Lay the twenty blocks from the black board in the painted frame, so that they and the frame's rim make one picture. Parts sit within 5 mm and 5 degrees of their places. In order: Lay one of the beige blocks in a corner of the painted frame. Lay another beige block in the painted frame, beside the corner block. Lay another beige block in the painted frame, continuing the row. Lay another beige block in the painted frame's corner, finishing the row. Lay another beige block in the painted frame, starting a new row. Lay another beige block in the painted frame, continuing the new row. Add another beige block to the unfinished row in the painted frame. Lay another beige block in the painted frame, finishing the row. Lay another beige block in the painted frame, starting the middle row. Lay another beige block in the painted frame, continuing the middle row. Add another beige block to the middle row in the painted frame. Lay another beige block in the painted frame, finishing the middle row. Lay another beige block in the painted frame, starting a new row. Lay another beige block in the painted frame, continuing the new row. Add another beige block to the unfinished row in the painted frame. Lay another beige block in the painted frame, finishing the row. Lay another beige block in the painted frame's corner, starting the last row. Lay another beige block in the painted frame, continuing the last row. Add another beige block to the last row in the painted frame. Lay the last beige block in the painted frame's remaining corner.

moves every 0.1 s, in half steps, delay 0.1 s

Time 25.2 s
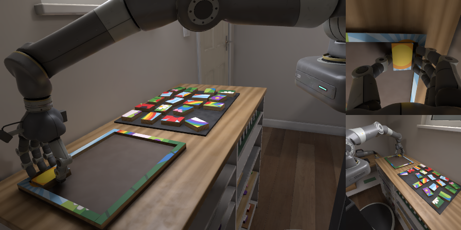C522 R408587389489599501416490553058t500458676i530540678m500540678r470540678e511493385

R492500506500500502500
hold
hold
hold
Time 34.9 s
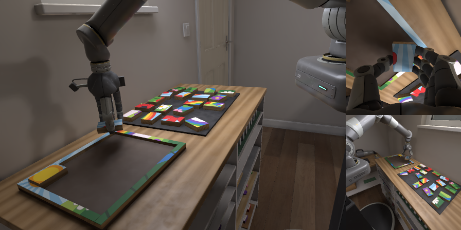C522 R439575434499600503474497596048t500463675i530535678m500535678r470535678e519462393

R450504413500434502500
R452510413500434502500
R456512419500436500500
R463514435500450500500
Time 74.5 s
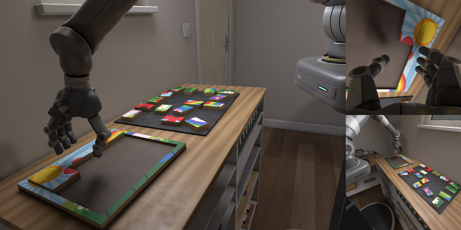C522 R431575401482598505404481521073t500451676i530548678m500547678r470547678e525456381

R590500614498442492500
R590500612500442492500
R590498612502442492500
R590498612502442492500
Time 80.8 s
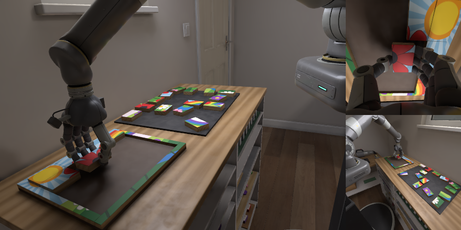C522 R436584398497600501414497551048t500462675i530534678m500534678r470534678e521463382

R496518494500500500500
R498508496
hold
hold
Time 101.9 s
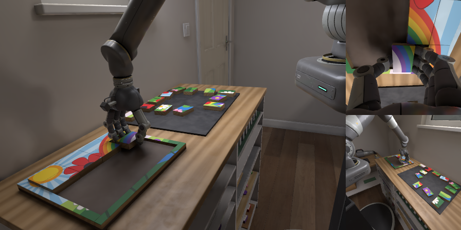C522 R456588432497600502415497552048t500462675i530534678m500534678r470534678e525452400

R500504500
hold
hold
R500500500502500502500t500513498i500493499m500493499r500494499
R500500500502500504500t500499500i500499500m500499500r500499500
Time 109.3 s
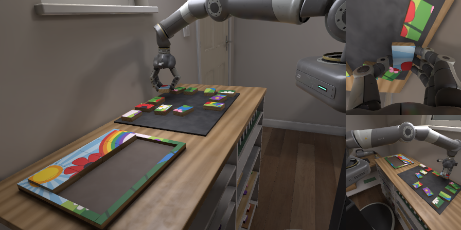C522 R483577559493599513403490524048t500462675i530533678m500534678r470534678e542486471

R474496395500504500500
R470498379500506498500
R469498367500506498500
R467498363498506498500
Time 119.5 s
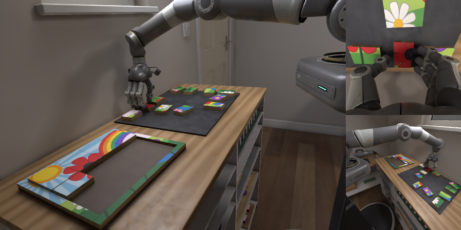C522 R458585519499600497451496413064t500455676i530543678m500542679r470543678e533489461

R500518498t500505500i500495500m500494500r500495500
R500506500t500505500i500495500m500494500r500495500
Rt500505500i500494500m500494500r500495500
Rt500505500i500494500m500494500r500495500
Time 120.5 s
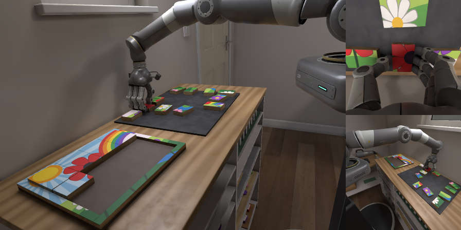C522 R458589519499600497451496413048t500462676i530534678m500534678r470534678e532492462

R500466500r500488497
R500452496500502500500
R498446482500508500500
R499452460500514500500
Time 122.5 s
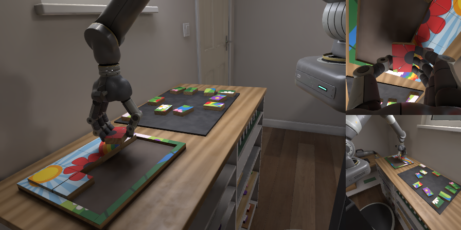C522 R450576416496600500403497523048t500462675i530534678m500534678r470534678e529447397

R492514400500536500500
R493514428500526500500
R497514460498514500500
R498512486
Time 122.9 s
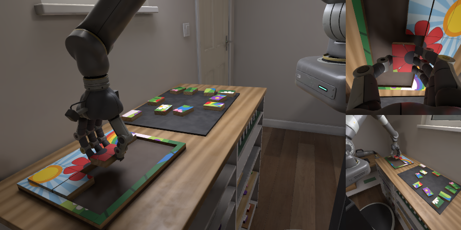C522 R448579393497600502413497549048t500462675i530534678m500534678r470534678e528450382

R500506498
R500502500500500500500
hold
hold
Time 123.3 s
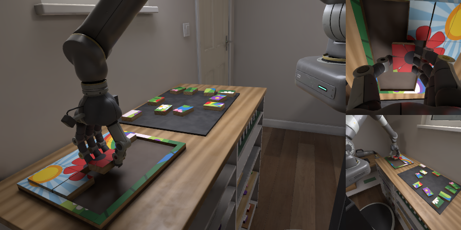C522 R448580391497600501414497551048t500462675i530534678m500534678r470534678e528451381

hold
hold
R502506502500502502500
R500516504
R500528504500502500500
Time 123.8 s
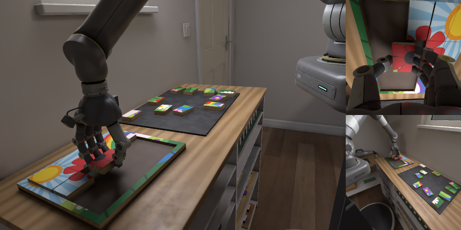C522 R448581391496600501414496552048t500462675i530534678m500534678r470534678e528451381

R498538500
R496532494
R496518492
R498506494
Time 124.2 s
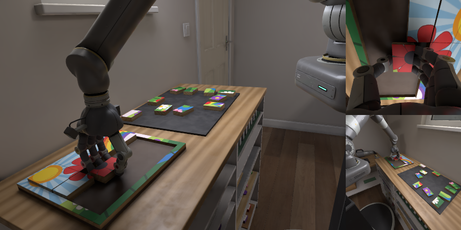C522 R447588391497600501415497552048t500462675i530534678m500534678r470534678e525456380

R500502498
hold
hold
R500500500502500502500t500519495i500490498m500490498r500491498
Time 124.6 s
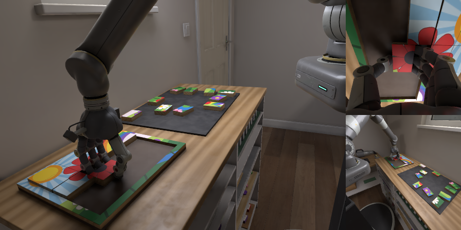C522 R447589390497600501415496552048t500462675i530534678m500534678r470534678e525456380

R500498500504500504500t500506499i500497500m500496500r500497500
R502496500504500508500t500499500i500501500m500501500r500501500
R502492498506500510500t500498500i500502500m500502500r500502500
R504486498510500514500t500497500i500503500m500503500r500503500
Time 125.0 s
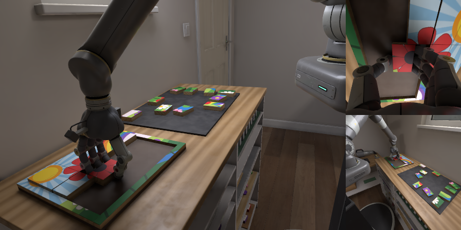C522 R447589390493600503415492552050t500461675i530535678m500535679r470535678e526455379

R504484498514500520500t500497500i500503500m500503500r500503500
R502488498510500516500
R496494502t500499500i500503500m500503500r500503500
R482500512
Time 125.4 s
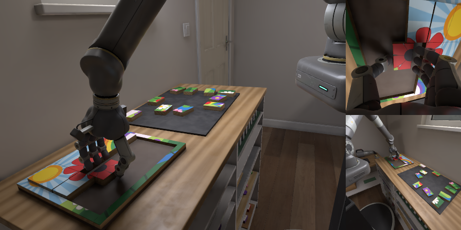C522 R447586390481598511417478551057t500458675i530538678m500538678r470538678e531450372

R474500517
R470500517
R472500517
R480500514
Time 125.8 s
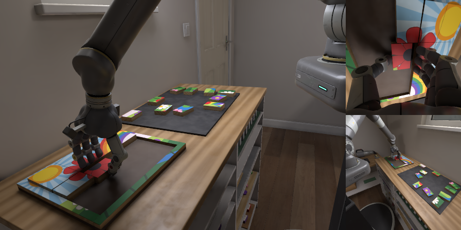C522 R442586393481598511417478551058t500458675i530540678m500540678r470540678e529453374

R490500508
hold
hold
hold
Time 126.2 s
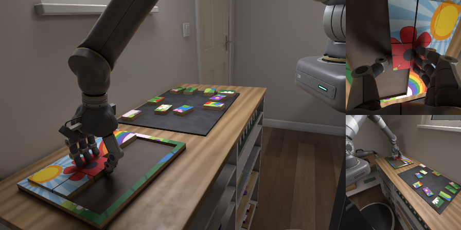C522 R439586395481598511417478551058t500458675i530540678m500540678r470540678e527455376

R500494500t500492501i500508500m500508500r500508500
R500488500
R502476502t500494500r500506500
R506464508500504500500
R522460522500510500500
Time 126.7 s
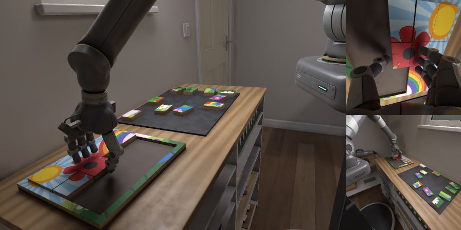C522 R439583395481598511417478551072t500452676i530547678m500547678r470547678e528453376

R539466543500518498500t500499500
R561478567498528498500
R576490587496534496500
R586498596496538496500
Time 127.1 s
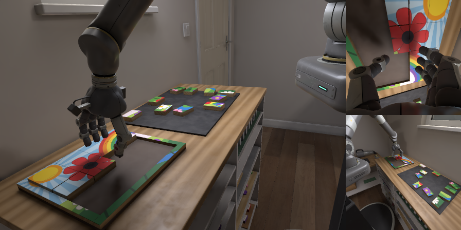C522 R448576404483598513425479562073t500451676i530547678m500547678r470547678e533445378

R590500600496540496500
R592500600496540496500e515476528
R590500602496540496500e513480530
R588500600496540496500e511482540
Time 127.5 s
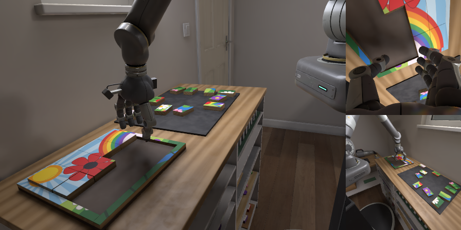C522 R465576423489598513443482580073t500450676i530547678m500547678r470547678e538438385

R590500600496540496500
R590500600496540496500
R590500600496540498500
R588500600496540498500
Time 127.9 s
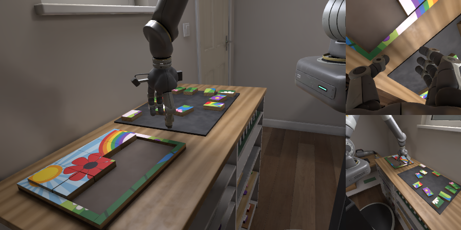C522 R488576448496599512474487596073t500450676i530547678m500547678r470547678e540434395

R590500600496540498500
R590500602496540498500
R590500600494540500500
R590502602496538500500
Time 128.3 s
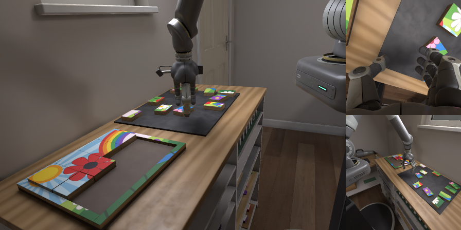C522 R508576471500600509505491599073t500450676i530547678m500547678r470547678e542432409

R590506600496538500500
R588510598496538500500
R584512592496538502500
R569516575498530502500
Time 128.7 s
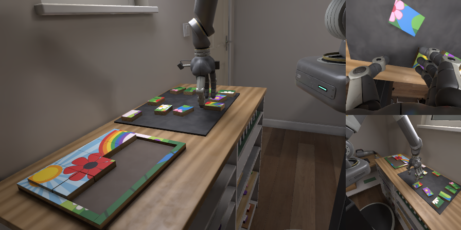C522 R528577493502600505534495594073t500450676i530547678m500547678r470547678e544435425

R549516553498522500500
R525514528500512500500
R508512510
R502506502
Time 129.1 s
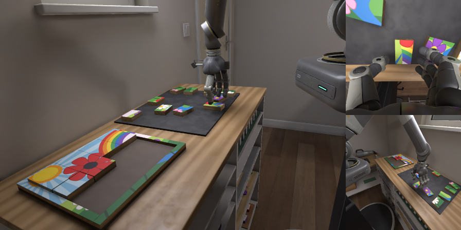C522 R540580505501600502551497586073t500450676i530547678m500547678r470547678e545439436

R500502500
hold
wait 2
R498506500t500505500i500495500m500495500r500495500
R498514500
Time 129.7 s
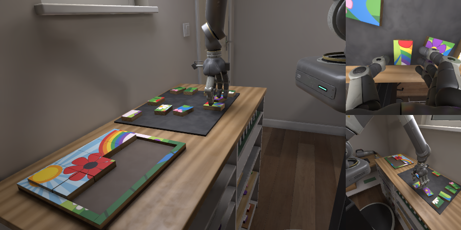C522 R540581506501600503550497586073t500450676i530547678m500547678r470547678e545440437

R498526502500500498500t500505500i500495500m500495500r500495500
R496536502t500505500i500495500m500495500r500495500
R496530500t500505500i500495500m500495500r500495500
R500518500t500505500i500495500m500494500r500495500
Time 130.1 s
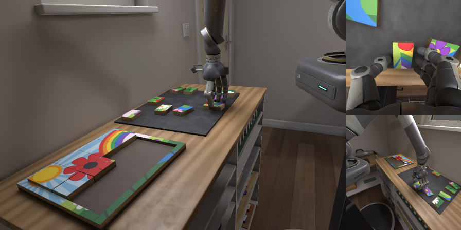C522 R539587506502600503550496586063t500455676i530542678m500542679r470542678e542443439

Rt500505500i500494500m500494500r500495500
Rt500505500i500494500m500494500r500495500
Rt500505500i500494500m500494500r500495500
Rt500501500i500499500m500499500r500495500
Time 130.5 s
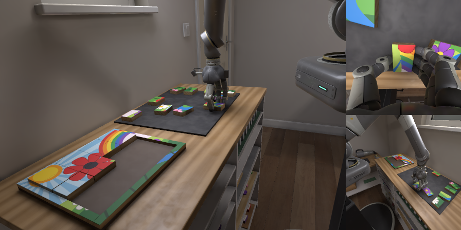C522 R539589506502600503550496586052t500460676i530535679m500535679r470536678e542445440

Rt500509498i500496499m500495499r500496499
Rt500519495i500491497m500491497r500492498
Rt500527492i500487496m500486496r500488497
R500494500
R500484500i500487497r500487497
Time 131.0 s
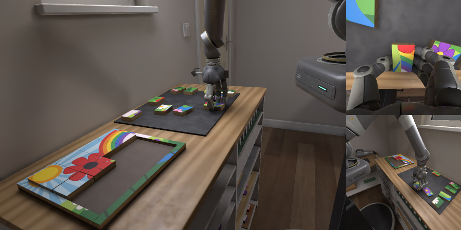C522 R539589506502600503550496586048t500462676i530533678m500534678r470534678e542445440

R500462498m500486497
R496446494500498500500
R482446480500490500500
R465456459500480500500
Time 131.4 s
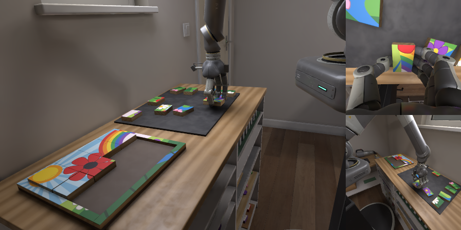C522 R539582505502600503550496587048t500462676i530533678m500534678r470534678e544440436

R441474431498468500500
R422490408498458498500
R412498396500454498500
R408502392500450500500
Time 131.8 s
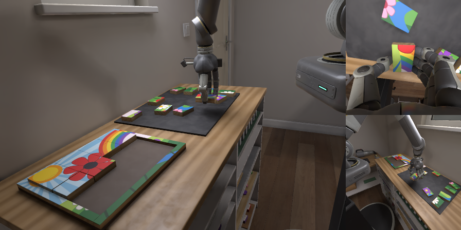C522 R527575491501600503529497596048t500462676i530533678m500534678r470534678e545434425

R408500392500450500500
R408500392498450500500
R406500392498450500500
R408500392500450502500
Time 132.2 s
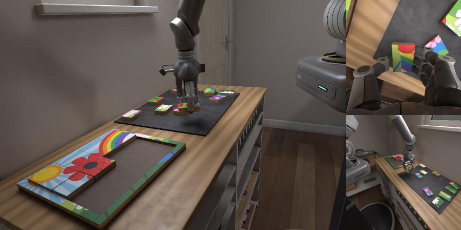C522 R506576467500600504490496599048t500462676i530533678m500534678r470534678e544432412

R410500392500450502500
R408500392498450500500
R408502392498452500500
R408504392500452500500
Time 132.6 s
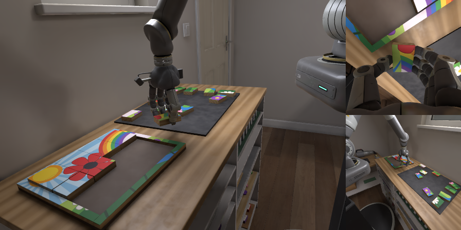C522 R485576443499600503453496588048t500462676i530533678m500534678r470534678e540434401

R410506394500450502500e473530457
R414510398498452502500
R428514413498460502500
R443516435500470502500
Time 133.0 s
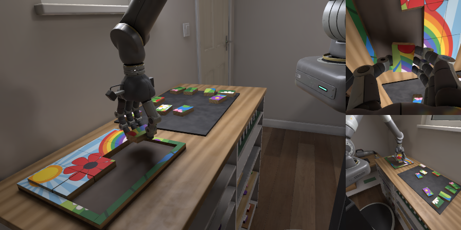C522 R465577419498600503424497564048t500462676i530533678m500534678r470534678e534440392

R467514463500484502500
R486512486500494500500
R498506500498498500500
R500502502498500502500
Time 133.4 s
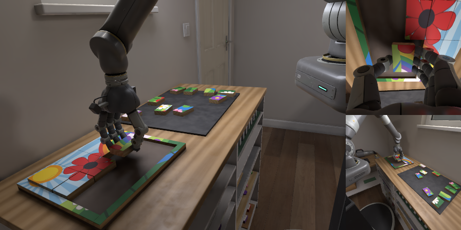C522 R457581409498600503415497552048t500462676i530533678m500534678r470534678e530446389

hold
R502500500
hold
hold
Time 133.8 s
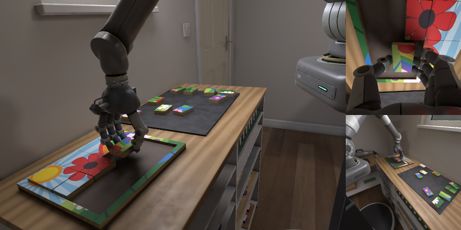C522 R457581409497600502415496552048t500462676i530533678m500534678r470534678e530446390

R504504500
R506514498502500500500
R504528496
R500536496
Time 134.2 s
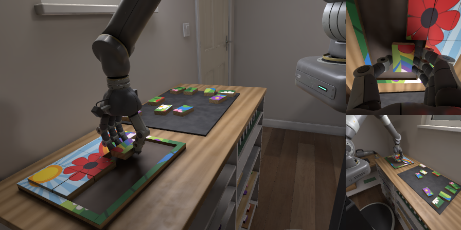C522 R458583409497600503415496552048t500462676i530533678m500534678r470534678e530446389

R496530496
R494518492
R496508492
hold
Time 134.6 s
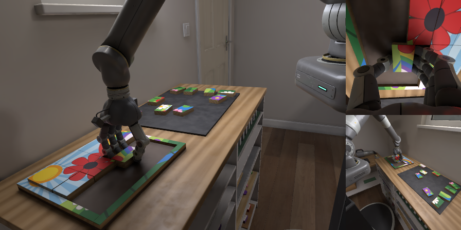C522 R457589408497600503415496552048t500462676i530533678m500534678r470534678e527450389

hold
hold
R500498500500500502500t500513497i500493499m500493499r500493499
R502498500502500504500t500499500i500499500m500499500r500499500
R502494498504500506500t500498500i500501500m500501500r500501500
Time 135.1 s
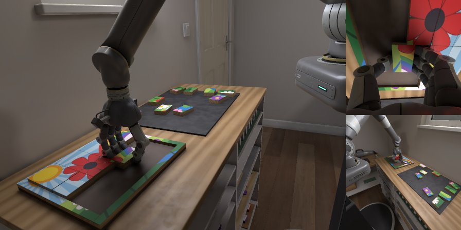C522 R457589408497600503415496552048t500462676i530533678m500534678r470534678e527450388

R502492498506500510500t500498500i500503500m500503500r500503500
R504488498510500516500t500498500i500504500m500504500r500504500
R506484498512500520500t500497500i500504500m500504500r500504500
R502488498510500514500i500503500m500503500r500504500
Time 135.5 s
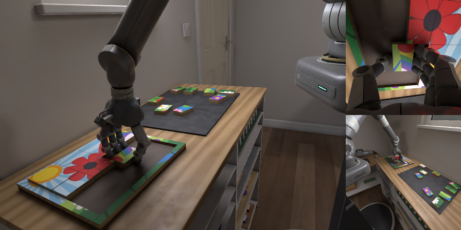C522 R457587407488599507415486552054t500459676i530537678m500537679r470537678e530446385

R494496502506500506500t500499500i500503500m500503500
R484500512
R476500516i500501500
R472500517
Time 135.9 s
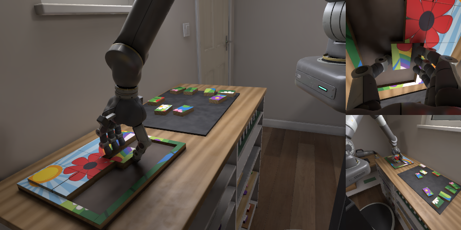C522 R456586408481598512417478551059t500457676i530540678m500540679r470540678e532445382

R472500517
R480500512
R490500506
hold
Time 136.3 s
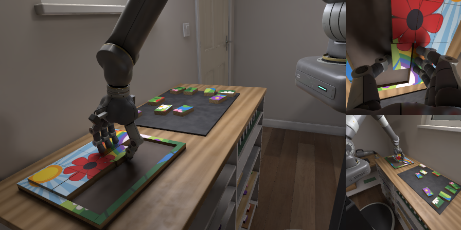C522 R450586411482598512417478551060t500457676i530540678m500540678r470540678e529448384

hold
hold
R500496500t500493500i500507500m500507500r500507500
R500490500
R500476502i500506500
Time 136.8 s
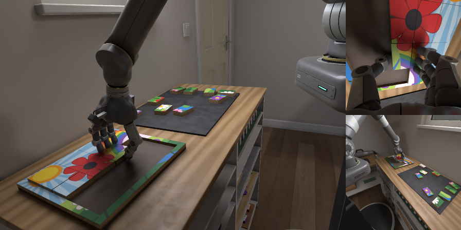C522 R450585412482598512417478551062t500456676i530541678m500542679r470542678e529448384

R500464508
R499462528498500498500
R497464552
R494476586496498496500
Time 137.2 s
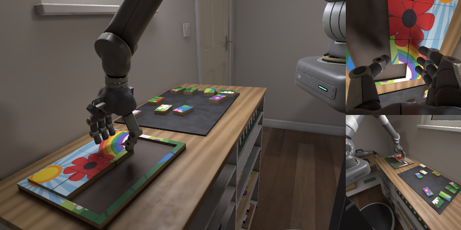C522 R450579414482598512417478551073t500451676i530547678m500547678r470547678e532444386

R496490612496496494500
R496498626496496492500
R495500630496496492500
R493498632496496494500
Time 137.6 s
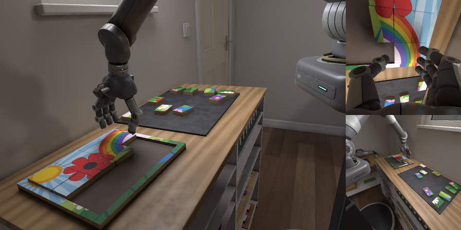C522 R449575437486599509415483549073t500451676i530547678m500547678r470547678e530446401

R493500632494496494500
R493502632496496494500
R495506632496496494500
R496510624496496494500
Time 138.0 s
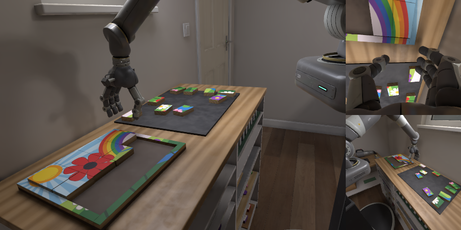C522 R447575467491600505412490547073t500451676i530547678m500547678r470547678e526455421

R496514618498498494500
R494516594498498496500
R497516564498498498500
R499512532
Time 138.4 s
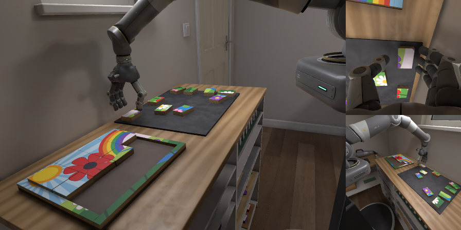C522 R446578492497600502411496545073t500451676i530547678m500547678r470547678e523471438

R498510512
R498506502
hold
hold
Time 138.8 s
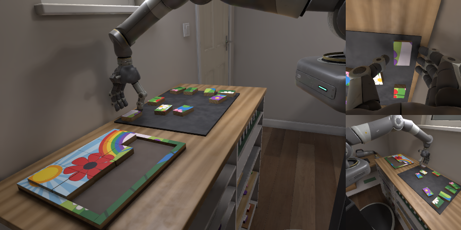C522 R446581496497600501410496544073t500451676i530547678m500547678r470547678e523476441

hold
R500506498t500505500i500495500m500495500r500495500
R500514500
R500528500t500505500i500495500m500495500r500495500
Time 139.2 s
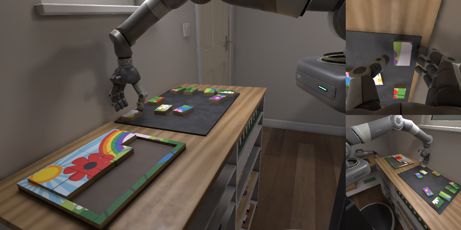C522 R446581496497600502410496544071t500451676i530546678m500546678r470546678e523476441

R500538500t500505500i500495500m500495500r500495500
R502534500t500505500i500495500m500494500r500495500
R502518500500502500500t500505500i500495500m500494500r500495500
R502508500t500505500i500495500m500494500r500494500
